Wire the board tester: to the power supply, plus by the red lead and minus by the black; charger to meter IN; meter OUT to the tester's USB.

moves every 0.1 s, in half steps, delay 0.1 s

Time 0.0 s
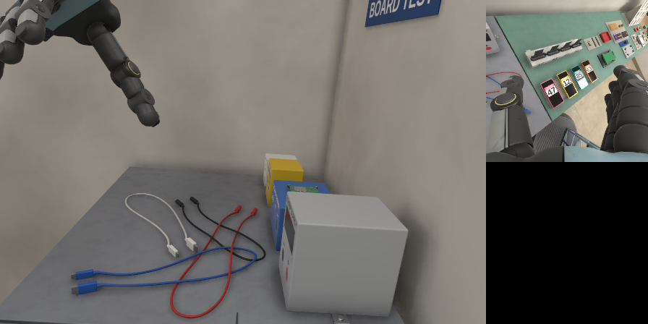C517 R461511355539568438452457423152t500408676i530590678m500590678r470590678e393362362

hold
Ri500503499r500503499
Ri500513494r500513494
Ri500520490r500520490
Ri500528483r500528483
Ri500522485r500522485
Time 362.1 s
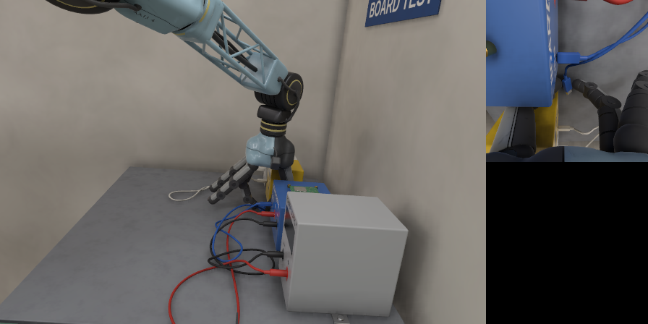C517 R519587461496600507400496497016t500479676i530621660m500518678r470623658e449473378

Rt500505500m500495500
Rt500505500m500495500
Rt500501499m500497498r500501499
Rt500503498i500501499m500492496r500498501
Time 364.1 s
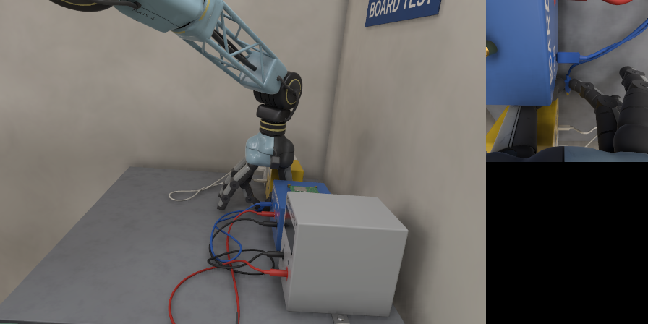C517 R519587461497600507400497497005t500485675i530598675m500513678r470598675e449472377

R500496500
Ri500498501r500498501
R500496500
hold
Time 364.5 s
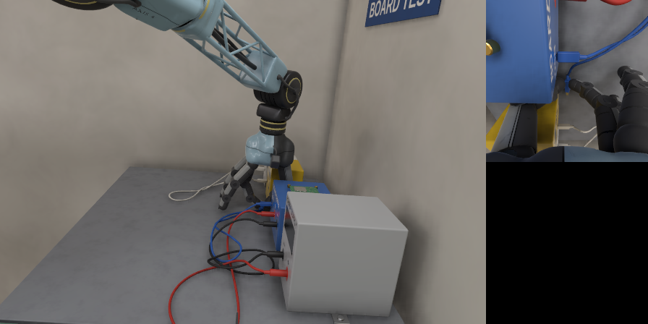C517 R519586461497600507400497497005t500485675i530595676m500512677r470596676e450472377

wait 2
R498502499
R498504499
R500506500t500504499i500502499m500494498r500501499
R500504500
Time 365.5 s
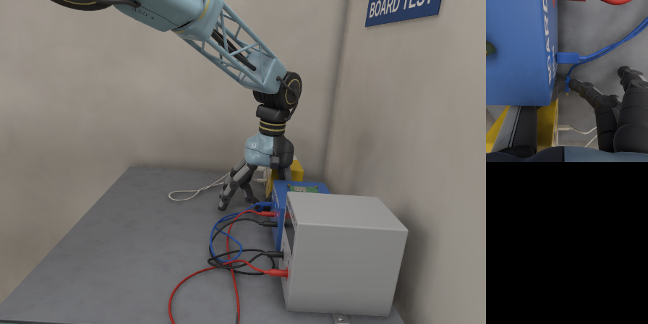C517 R519587461497600507400497497004t500485675i530598675m500513678r470597675e449472377

Rt500503499i500501499r500502499
hold
hold
Rt500504498m500492497
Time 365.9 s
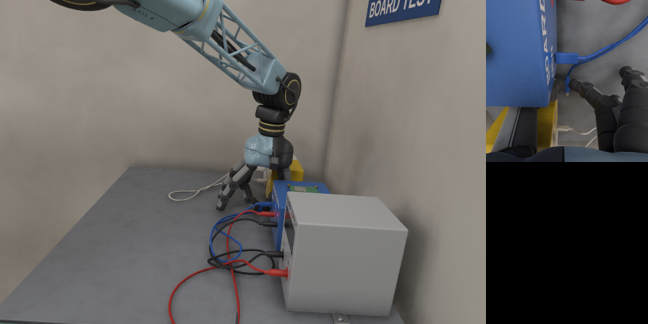C517 R519587461497600507400497497004t500485675i530599674m500513678r470598674e450472377

R500502500t500506498i500499501m500490496r500499501
R500490500i500497501r500498501
R500474500i500497502r500497502
R497458501i500497501r500497501
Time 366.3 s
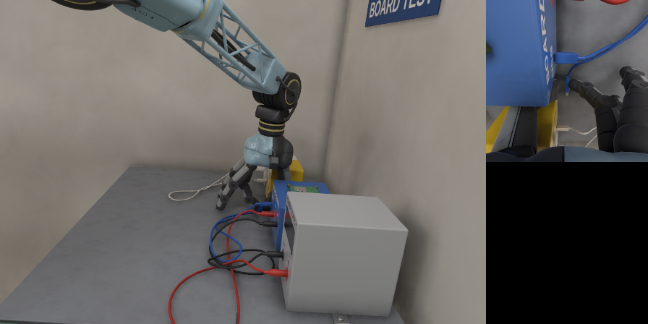C517 R519586461497600507400497497004t500485675i530597675m500512677r470597675e450470377

R494450500i500498501m500490496
R493446497502502501500
R488444497504506501500e505460472
R484444496506514500500e505458459
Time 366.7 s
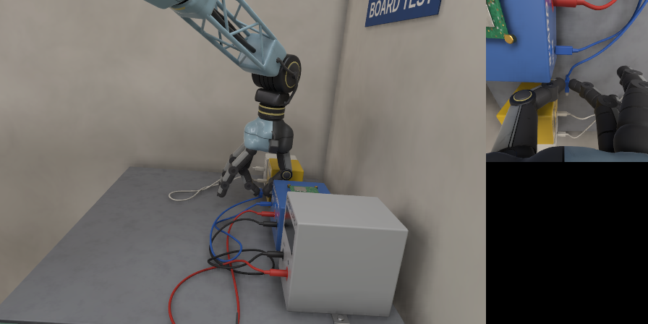C517 R518575460497600508400497499004t500485675i530595676m500512677r470595676e450461372

R481450494510522502500
R479456494514528501500
R479460494515532500500
R479466494515532500500
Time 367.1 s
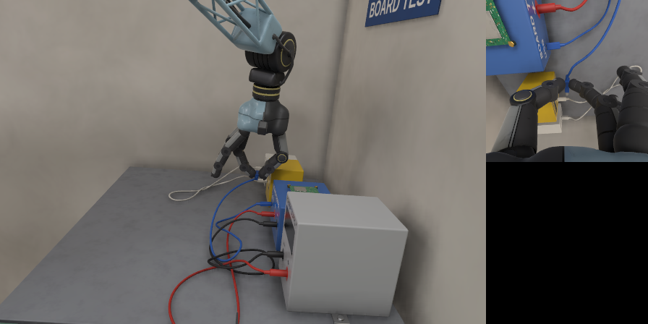C517 R513565460500599516401497516004t500485675i530595676m500512677r470595676e450450361

R483474495513530499500
R486480497512530498500
R488482497509528499500
R490486498507524499500
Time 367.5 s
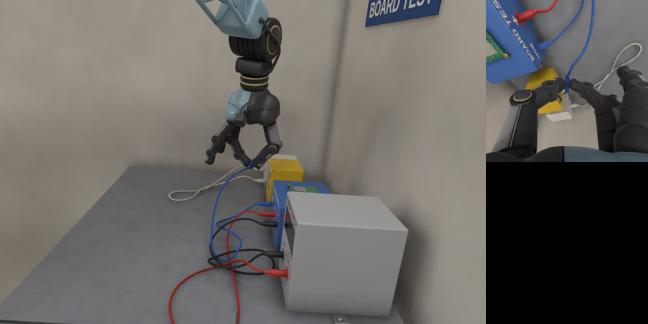C517 R510559459507597525408497539004t500485675i530595676m500512677r470595676e449440354

R492490499505522498500e493472491
R494492500505520498500
R494492500505518498500
R494494498503516499500
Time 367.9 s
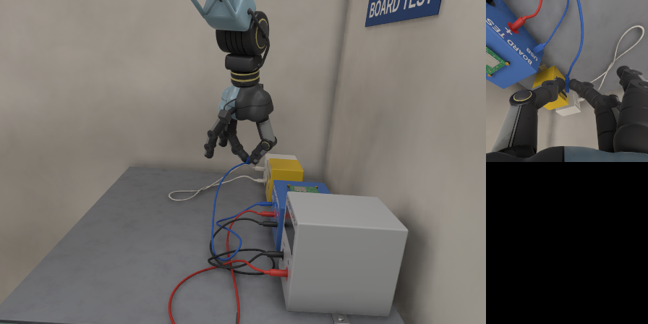C517 R508557459513595527415496553004t500485675i530595676m500512677r470595676e447434353

R496496499503512499500
hold
R500500500500502500500
hold
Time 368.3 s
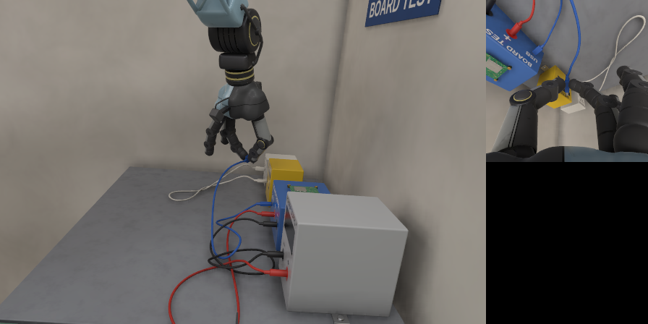C517 R508556459516595528419496559004t500485675i530595676m500512677r470595676e447432354

hold
R501498498501506503500
R503496499504512506500
R505494498507516509500
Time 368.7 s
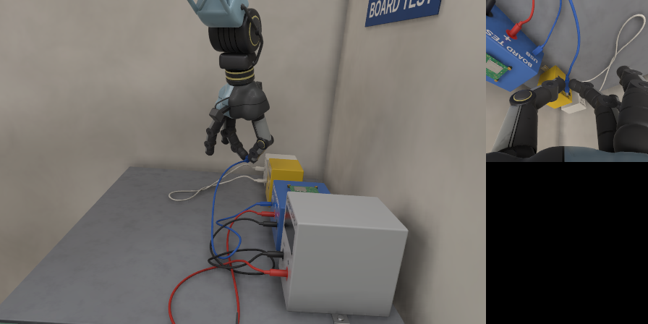C517 R508556459515595527422495562004t500485675i530595676m500512677r470595676e447432354

R505494498509520510500
R505496498511522511500
R505496498510524513500
R507496498511526515500
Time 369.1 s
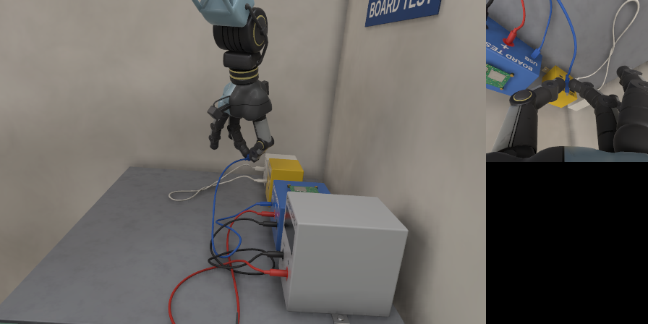C517 R509555459513594531431486571004t500485675i530595676m500512677r470595676e447433352

R509496499513526516500e504518478
R512498498514526514500e505520476
R516500498514528514500e505522476
R517502500516528515500
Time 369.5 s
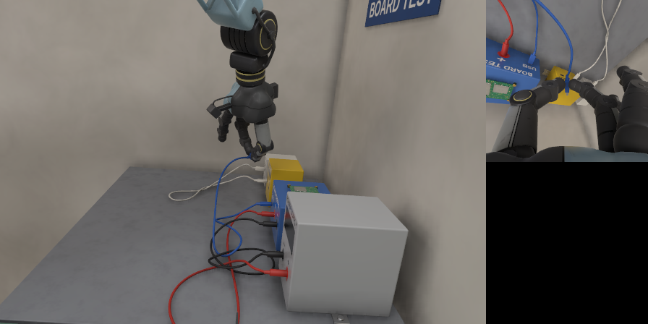C517 R511554459510592539451470582004t500485675i530595676m500512677r470595676e448437346

R518506503516526515500
R523508503517524516500
R525512501517524516500
R527514502518524514500
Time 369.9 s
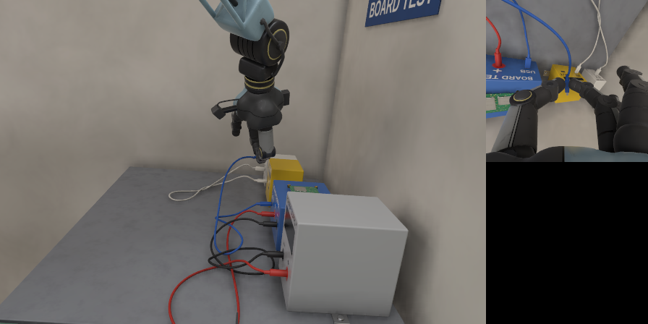C517 R516556459508587548472456585004t500485675i530595676m500512677r470595676e449445342

R528514505516522513500
R526516504515518510500
R526516506515516510500
R522514504514514508500
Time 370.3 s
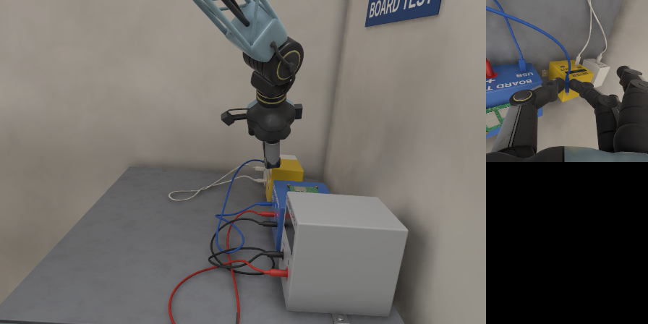C517 R521558460508583556488445583004t500485675i530595676m500512677r470595676e450452340

R517512505510512506500
R510506502
R504500501502502501500
hold
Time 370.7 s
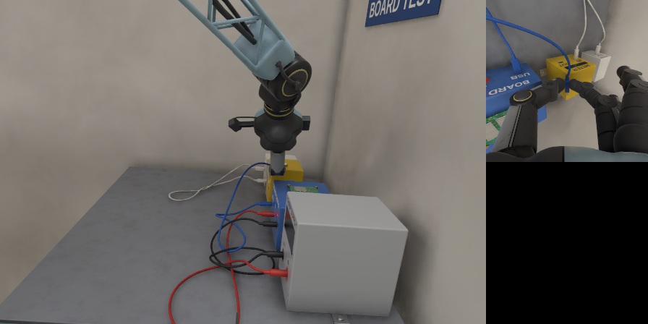C517 R525561461509578561498439579004t500485675i530595676m500512677r470595676e451459338

hold
R500502500
R502504501t500505498m500491497
R505506504m500492497
R507506505t500504498
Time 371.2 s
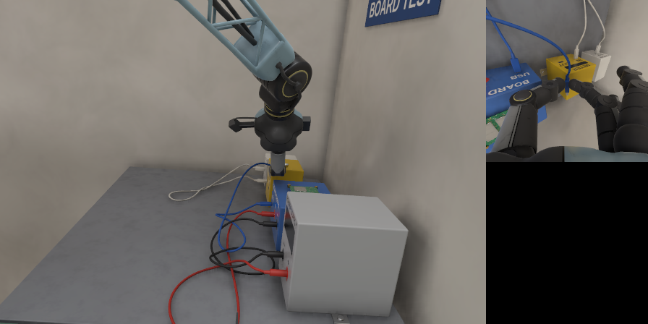C517 R525561461509578561498439579004t500485675i530595676m500513678r470595676e451460339

R505504504m500493497
R500502504t500504499
R499504504
R500504504
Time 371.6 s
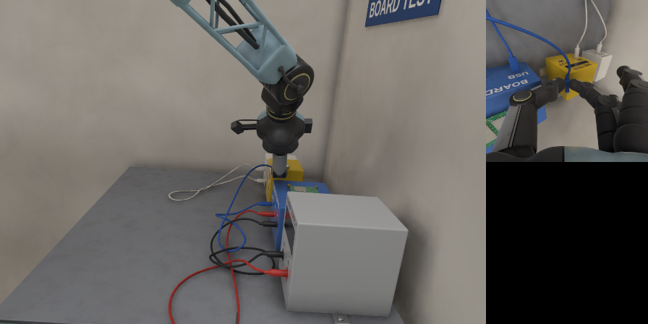C517 R526562462509578561498438579005t500485675i530595676m500513678r470595676e451461340

R501502503i500501500r500501500
R499502504
R500500500i500501499
Rr500501500
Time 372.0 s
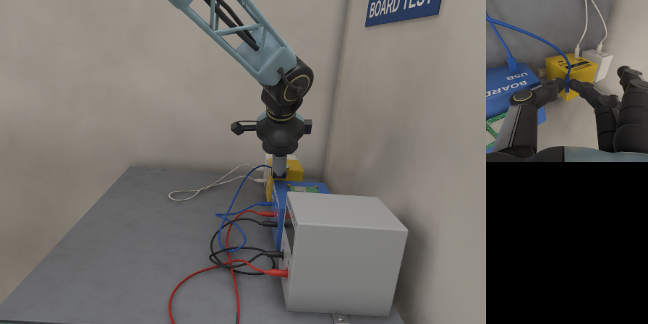C517 R526563462509578561498439579004t500485675i530596676m500512677r470596676e451461340

hold
hold
hold
hold
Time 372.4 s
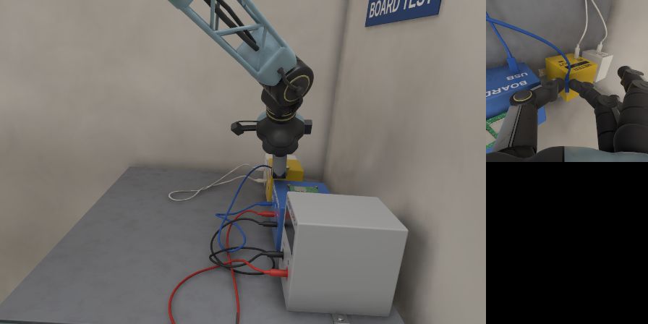C517 R526563462509578561498439579004t500485675i530596675m500512678r470597676e451461340

R499500502501502498500
R499500504
R499500504501504496500
R500502504500504494500
R499504504499508491500
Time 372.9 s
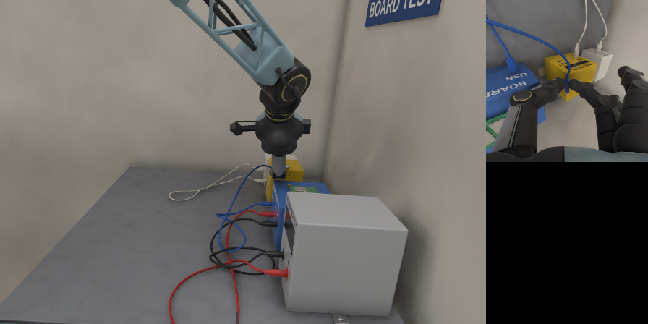C517 R526563463512578562498438578004t500485675i530596675m500512677r470597676e451459340

R497504503501510487500
R497504503501512486500
R497506503501512486500
R496506505500512485500
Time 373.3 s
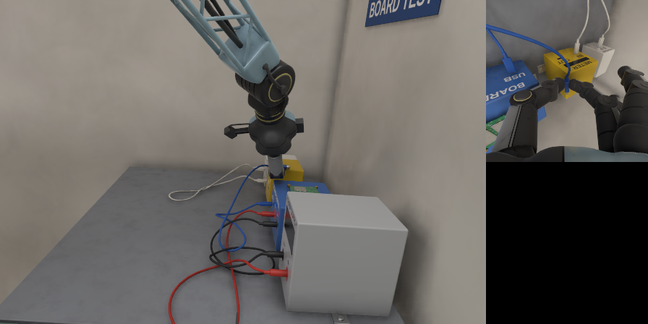C517 R526563463522576561498438578004t500485675i530596675m500512677r470597676e450452342

R497504503499510487500
R499502502499506491500
Ri500501500m500495498
hold
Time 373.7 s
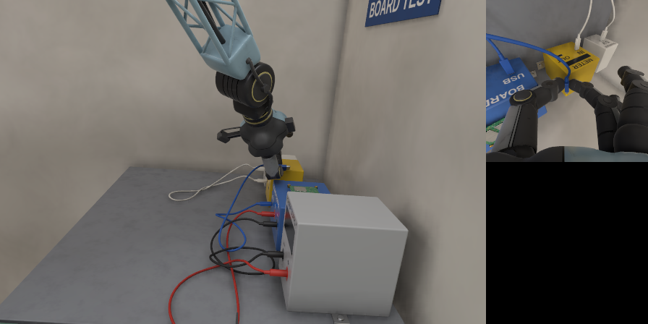C517 R526564463533574559498438578004t500485675i530596675m500512677r470597676e449439351

hold
R496506505500506496500
R496506505500510489500
R493506508500510485500
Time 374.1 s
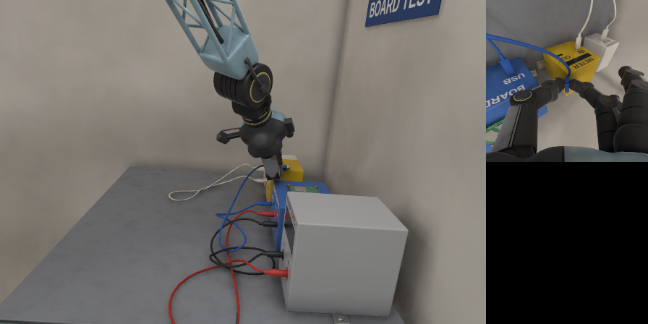C517 R526564464536573558499438578004t500485675i530597675m500512677r470597676e447434359

R497500501500512485500e461436625
R500500500500512485500
R501498503500512485500
R502496501500508489500
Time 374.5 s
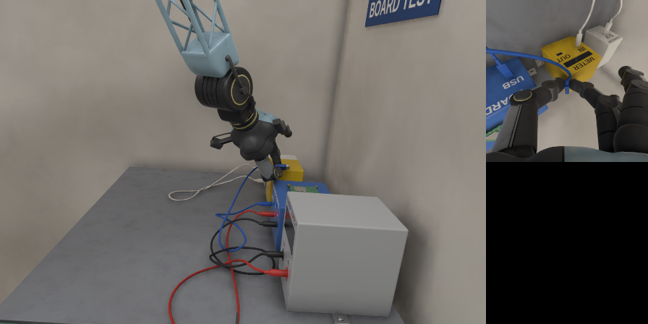C517 R525565464548568555498438578005t500485675i530597675m500513677r470597676e440424382

hold
hold
hold
hold
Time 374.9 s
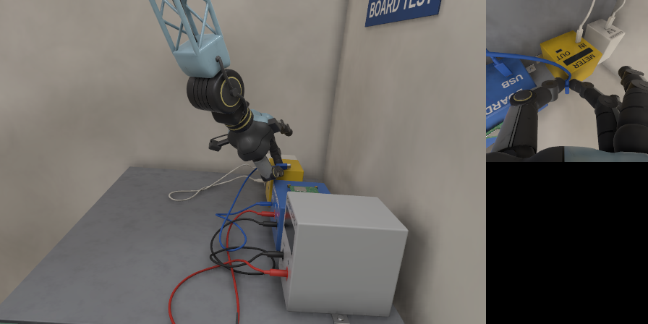C517 R526565464552566554498438578005t500485675i530597675m500513677r470597676e439423385

hold
R501500498
R497496497500502500500t500508496i500502499m500489496r500502499
R491488490499502497500t500512495i500501499m500483493
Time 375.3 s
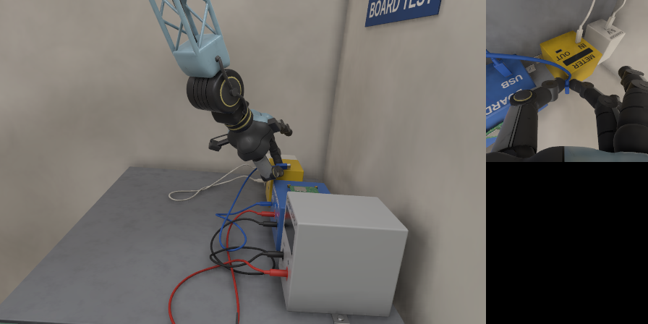C517 R526565464552567554498438579005t500485675i530597675m500513677r470597676e439422386

R483484489501504496500i500499500m500482493r500499500
R475486488507510494500t500512495i500498501
R467490491511514494500i500498501r500497501
R457496496514518493500i500498501e474486550
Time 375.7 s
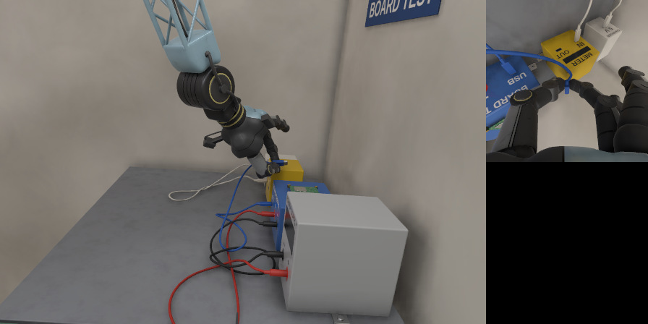C517 R521561462557563553500436576003t500486675i530597675m500512677r470596676e435417391

R453500499517520494500e480496544
R457504500522520498500e491506527
R464508499525520501500e504514506
R471510502526518506500e514522491
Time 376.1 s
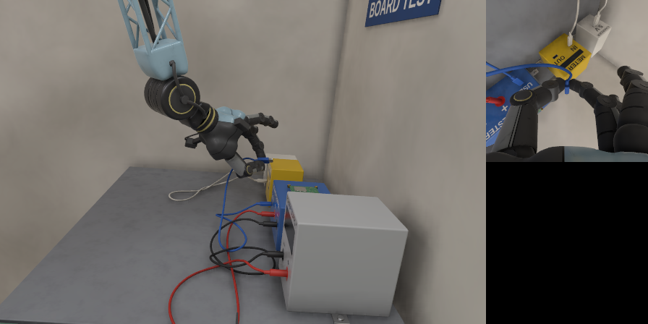C517 R512561462566554553509425566003t500486675i530595676m500512677r470595676e433417397

R477514504526514510500e523526475
R485516505529510514500e529530460
R492518503530506516500
R499520504531502519500
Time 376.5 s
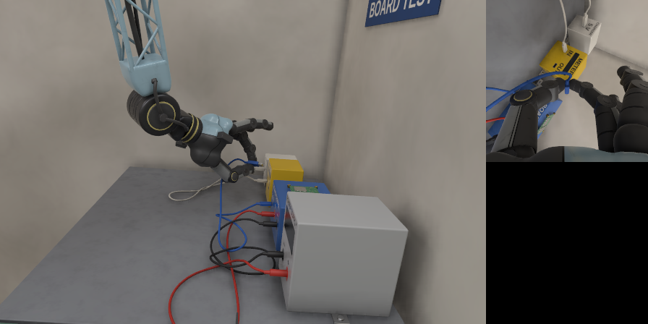C517 R508564463568548556521414547003t500486675i530595676m500512677r470595676e438423389

R502520505530500521500m500481491
R506520507530496521500
R508520507531494519500
R509522506529492518500
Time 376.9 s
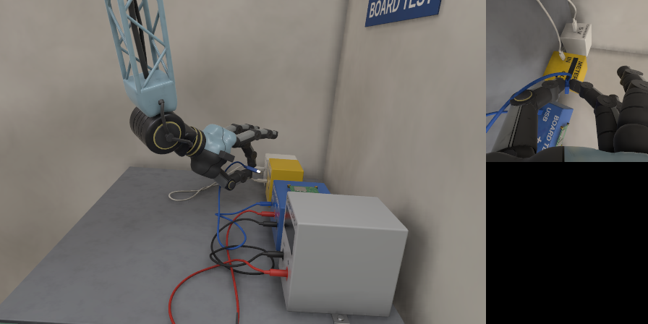C517 R508568465561543566534410527003t500486675i530595676m500512677r470595676e446434374

R506520507528490516500
R506520507527488513500
R507520505525488512500
R507518505523488511500
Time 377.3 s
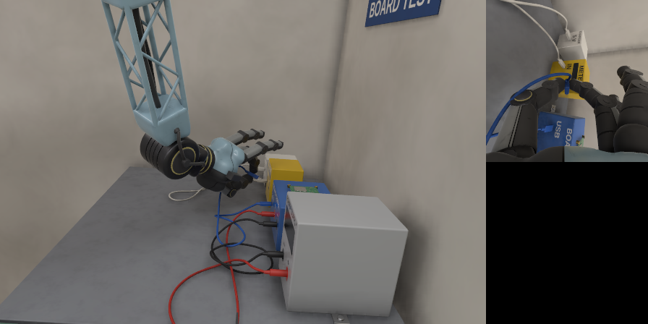C517 R510572466553534578542410511003t500486675i530595676m500512677r470595676e450449360

R506516507520488510500
R507516505519488507500
R505514504519490507500
R503512503515492506500
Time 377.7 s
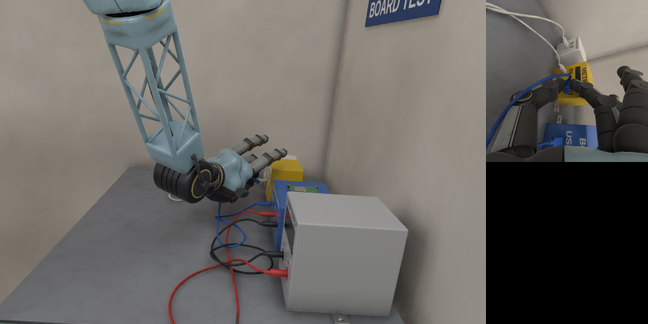C517 R511576468544525586548412501003t500486675i530595676m500512677r470595676e452461354

R503508503511496504500e501532487
R501504503506498502500e501520487
Re501508498
hold
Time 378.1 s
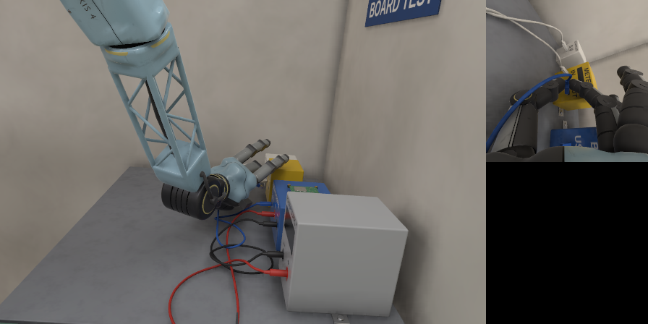C517 R512577468541520589550414497003t500486675i530595676m500512677r470595676e452465352

hold
hold
hold
R506502502t500513494m500479490
